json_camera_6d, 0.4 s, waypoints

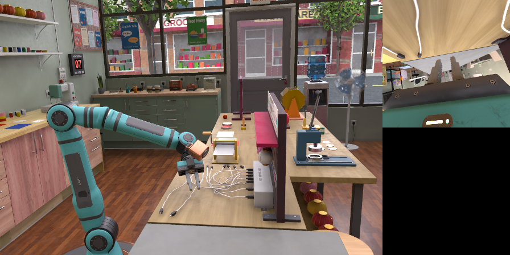R 14 246 1356, 17 78 -60, 98 -14 11, 22. Camera 611, -4 -98 -22
{"arm": {"position": [0.014, 0.246, 1.356], "rotation": [-0.001, 0.612, 0.791, 0.985, -0.137, 0.107], "gripper": 0.022}}

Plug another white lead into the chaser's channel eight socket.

{"arm": {"position": [-0.033, 0.268, 1.318], "rotation": [0.214, 0.629, 0.748, 0.968, -0.032, -0.250], "gripper": 0.022}}
